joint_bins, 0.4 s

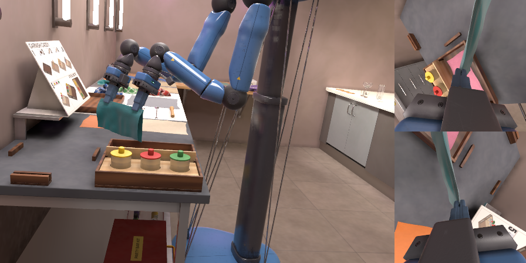R joints -25 19 95 6 -89 -105, 569 39 1022, 33 27 -90, 68 60 43, 2. L joints -21 0 121 -23 -105 -37, 462 159 1023, 34 27 -90, -67 -60 -43, 2. Torso joints 796. Base. Camera 513 1397 1286, -22 -94 -26, -98 20 10

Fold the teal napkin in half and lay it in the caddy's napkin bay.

107 140 110 134 135 100 8 137 109 149 120 118 163 8 128 128 128 128
